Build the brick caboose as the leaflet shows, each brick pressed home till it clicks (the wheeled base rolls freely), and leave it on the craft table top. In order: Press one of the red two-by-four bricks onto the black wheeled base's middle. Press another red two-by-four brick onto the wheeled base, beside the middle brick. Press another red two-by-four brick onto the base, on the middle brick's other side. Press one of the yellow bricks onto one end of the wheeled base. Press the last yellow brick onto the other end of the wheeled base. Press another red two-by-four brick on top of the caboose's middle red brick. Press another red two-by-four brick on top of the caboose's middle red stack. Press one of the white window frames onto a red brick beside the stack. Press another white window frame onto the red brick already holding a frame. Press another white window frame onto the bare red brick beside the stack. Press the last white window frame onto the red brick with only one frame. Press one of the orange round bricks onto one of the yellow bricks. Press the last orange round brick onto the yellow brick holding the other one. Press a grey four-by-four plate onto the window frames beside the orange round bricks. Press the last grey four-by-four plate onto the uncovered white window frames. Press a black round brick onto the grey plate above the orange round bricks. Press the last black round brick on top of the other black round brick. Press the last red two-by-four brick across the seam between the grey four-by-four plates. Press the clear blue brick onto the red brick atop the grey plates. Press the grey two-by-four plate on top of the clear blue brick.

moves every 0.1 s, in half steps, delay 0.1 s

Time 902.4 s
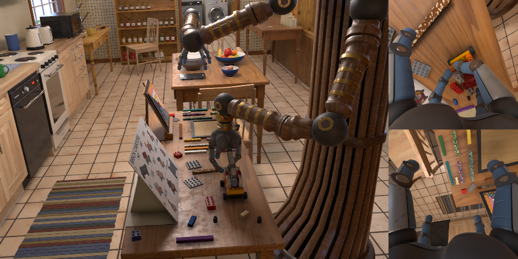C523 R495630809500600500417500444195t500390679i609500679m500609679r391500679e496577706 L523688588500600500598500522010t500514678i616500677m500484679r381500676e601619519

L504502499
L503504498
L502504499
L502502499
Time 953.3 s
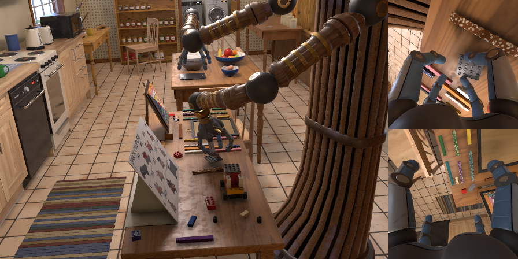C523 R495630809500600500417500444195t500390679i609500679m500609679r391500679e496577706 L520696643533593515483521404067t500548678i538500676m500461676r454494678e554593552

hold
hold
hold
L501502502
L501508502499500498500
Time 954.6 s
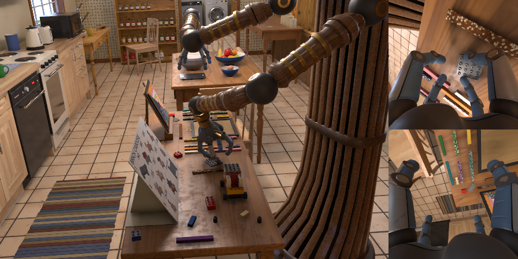C523 R495630809500600500417500444195t500390679i609500679m500609679r391500679e496577706 L520700643533593515483521404067t500548678i538500676m500461676r454494678e554594555

Lt500499500i506500501m500494501r501504499
Lt500509501i517500503m500483503r491504501
Lt500516501i524500503m500476503r483504501
Lt500516501i520500502m500480502r482504501
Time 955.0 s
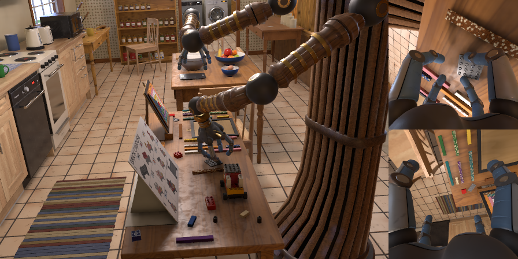C523 R495630809500600500417500444195t500390679i609500679m500609679r391500679e496577706 L520701643533593515483521404080t500552678i548500678m500452678r450497678e554594555

Lr486503500
Lt500503500r487504501
L502502499r488504501
Lr488503501
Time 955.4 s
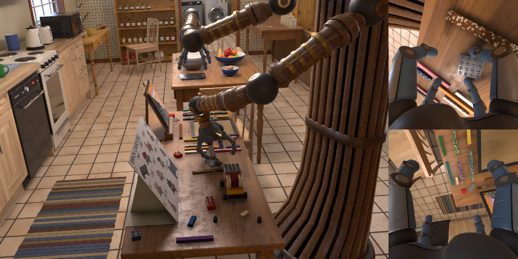C523 R495630809500600500417500444195t500390679i609500679m500609679r391500679e496577706 L520700643533593515483521404108t500564679i563500679m500436679r440499678e554594554

Lr487503501
Lr487503502
Lr487503502
Lr487503502
Lr486503502
hold
Lr486503502
L500500497r485503502
L502494499
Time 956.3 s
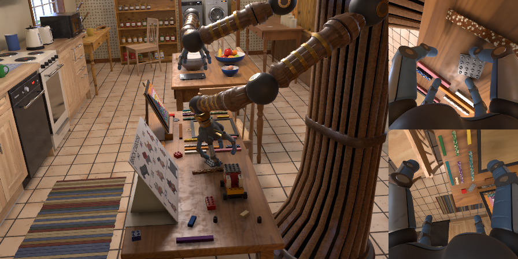C523 R495630809500600500417500444195t500390679i609500679m500609679r391500679e496577706 L520700643532594515483521404108t500564679i563500679m500436679r438500678e554594554

L503482498r486503502
L503472498499498498500r490502501
L500470497498490504500r503499500
L500476497496480508500r510498499
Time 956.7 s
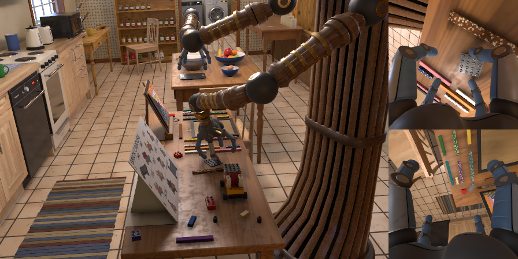C523 R495630809500600500417500444195t500390679i609500679m500609679r391500679e496577706 L520696643532594515484521403108t500564679i563500679m500436679r424503680e554592551

L499486496492474510500r511498499
L495492493492472513500r508498499e498490484
L491496491492470513500
L491496491491470511500
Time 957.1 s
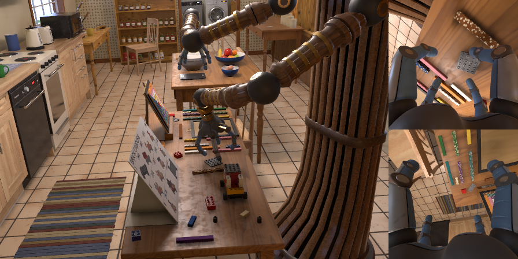C523 R495630809500600500417500444195t500390679i609500679m500609679r391500679e496577706 L518693642520597515503515401108t500564679i563500679m500436679r435500679e554590546

L494498492490472510500r501500500
L493498493488472511500
L493498493488470511500
L494498495488470511500e494496509
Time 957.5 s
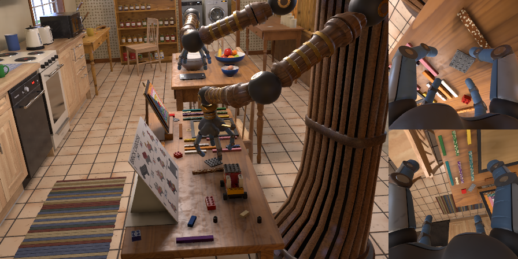C523 R495630809500600500417500444195t500390679i609500679m500609679r391500679e496577706 L516693640511599511521508403108t500564679i563500679m500436679r436500679e554590545

L494500495490474510500e492494513
L494500495490476507500
L497500495492480506500
L498500497492486506500
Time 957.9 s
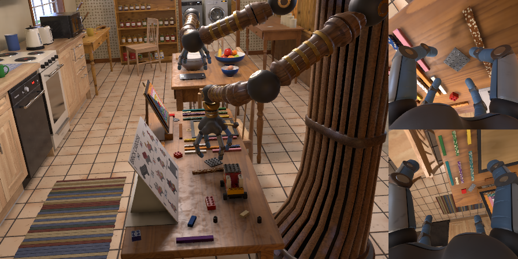C523 R495630809500600500417500444195t500390679i609500679m500609679r391500679e496577706 L513693639502600503543502410108t500564679i563500679m500436679r436500679e554590547

L500502497495492503500
L500504497498496501500
hold
L502500499
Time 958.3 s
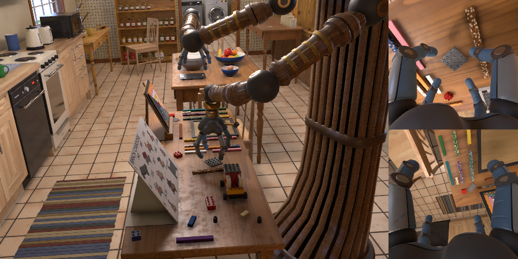C523 R495630809500600500417500444195t500390679i609500679m500609679r391500679e496577706 L513694638500600500548500412108t500564679i563500679m500436679r436500679e553590548

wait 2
Li501500500r499500500
Lt500507502i512500502m500493502r488500502
Lt500520503i535500501m500478503r465500501
Lt500534503i562500491m500466502r434500488
Lt500536499i565500480m500467499r437500482
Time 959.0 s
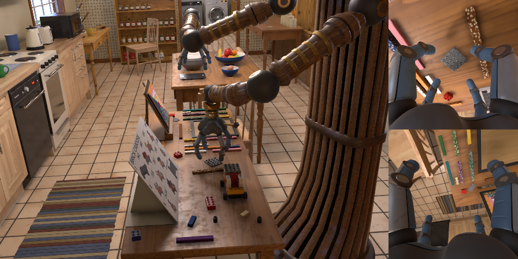C523 R495630809500600500417500444195t500390679i609500679m500609679r391500679e496577706 L513694639500600501548500412135t500577682i585500682m500423682r414500682e553590548

Lt500523498i548500478m500473497r458500482
Lt500513497m500485497r482500489
Lt500507498i511500492r489500491
hold
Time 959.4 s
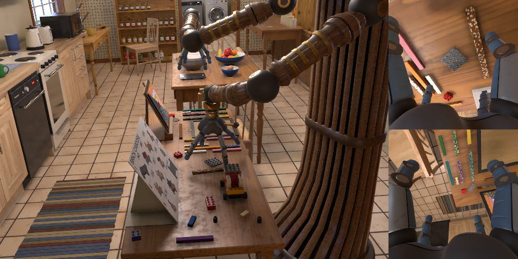C523 R495630809500600500417500444195t500390679i609500679m500609679r391500679e496577706 L513694638500600501548500412195t500608680i643500660m500391679r360500663e553590548

Lt500494499m500502499
Lt500486500m500508500
Lm500512500
Lt500491500m500512500
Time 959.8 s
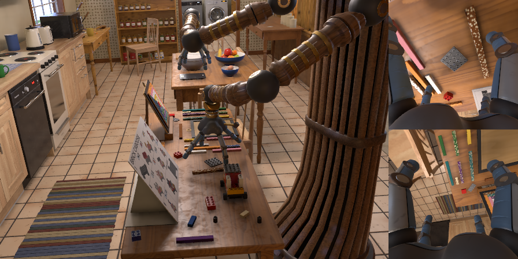C523 R495630809500600500417500444195t500390679i609500679m500609679r391500679e496577706 L513694638500600501548500412185t500601679i646500657m500396679r354500658e553590548

Lt500494500m500511500
Lt500495500m500511500
Lt500495500m500511500
Lt500494500m500511500
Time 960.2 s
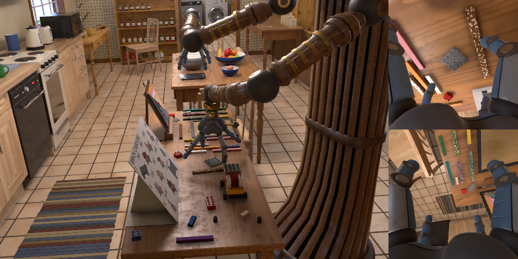C523 R495630809500600500417500444195t500390679i609500679m500609679r391500679e496577706 L513694638500600501548500412165t500593679i646500657m500409679r354500657e553590548

Lt500493500m500511500
Lt500492500m500511500
Lt500492500m500511500
Lt500492500m500512500
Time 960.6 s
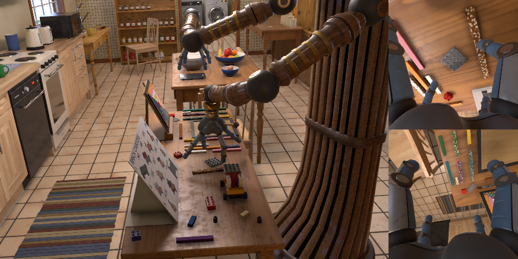C523 R495630809500600500417500444195t500390679i609500679m500609679r391500679e496577706 L513694638500600501548500412143t500585679i646500657m500422679r354500657e553590548

Lt500492500m500512500
Lt500492500m500512500
Lt500492500m500512500
Lt500491500m500512500
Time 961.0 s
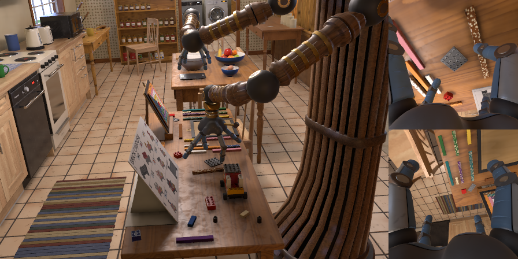C523 R495630809500600500417500444195t500390679i609500679m500609679r391500679e496577706 L513694638500600501548500412116t500573679i646500657m500438679r354500657e553590548

Lt500489500m500513500
Lt500488500m500513498
Lt500488500m500513493
Lt500487500m500512489
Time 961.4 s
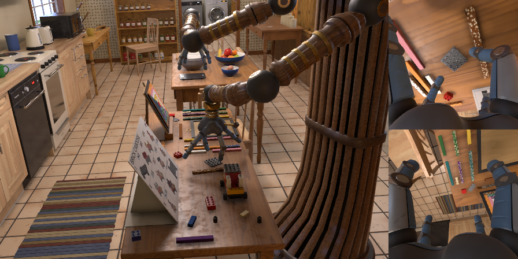C523 R495630809500600500417500444195t500390679i609500679m500609679r391500679e496577706 L513694638500600501548500412088t500560679i646500657m500453678r354500657e553590548

Lt500487499m500506493
Lt500487493m500504493
Lt500487488m500503495
Lt500491491
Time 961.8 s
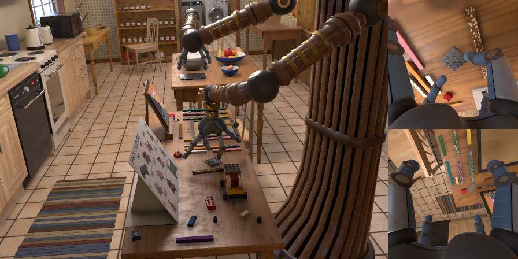C523 R495630809500600500417500444195t500390679i609500679m500609679r391500679e496577706 L513694638500600501548500412061t500543675i646500657m500463668r354500657e553590548

Lt500495494
Lt500497498m500501499
Lt500498500i498500502m500505498r503500503
Lt500500499i499500500m500499500r500501500
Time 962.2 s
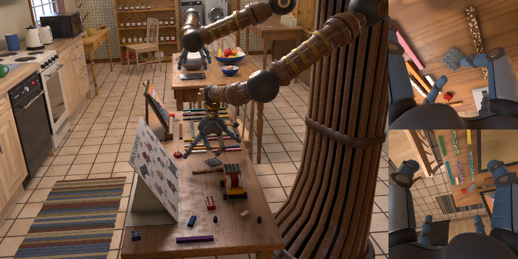C523 R495630809500600500417500444195t500390679i609500679m500609679r391500679e496577706 L513694638500600501548500412051t500536667i646500657m500465665r354500657e553590548

Lt500501500m500501499r501500500
Lt500500497i502500498m500498501r499500499
Lr497500497
Li505500496
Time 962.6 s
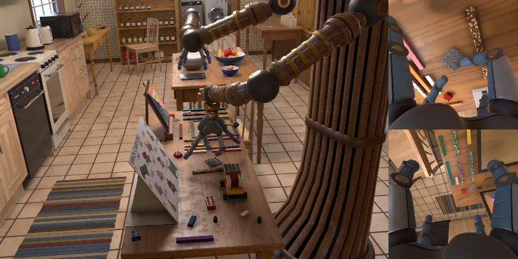C523 R495630809500600500417500444195t500390679i609500679m500609679r391500679e496577706 L513694638500600501548500412050t500536666i642500661m500466664r358500661e553590548

Li504500496r496500496
L503496500i502500498
hold
Lr496500496
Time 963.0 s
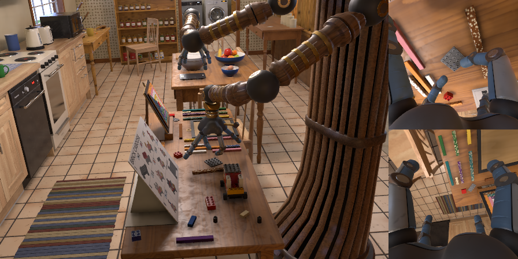C523 R495630809500600500417500444195t500390679i609500679m500609679r391500679e496577706 L513694639500600501548500412050t500535664i646500658m500465665r357500660e553590548

Lr497500497
hold
hold
L503496498
Lr497500497
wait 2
Lr497500497
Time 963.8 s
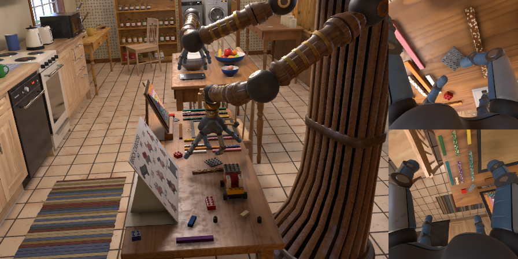C523 R495630809500600500417500444195t500390679i609500679m500609679r391500679e496577706 L513694638500600501548500412050t500535664i646500658m500465665r359500662e553590548

L502496499498498501500
Lr497500497
L503498500500500500500r497500497
Lr497500497
Lr497500497
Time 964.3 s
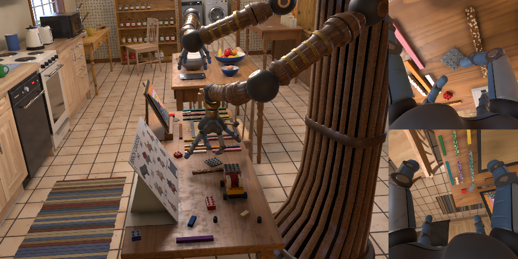C523 R495630809500600500417500444195t500390679i609500679m500609679r391500679e496577706 L513693639500600500548500413050t500535664i646500658m500465665r361500664e553590548

hold
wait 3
L502500499
hold
hold
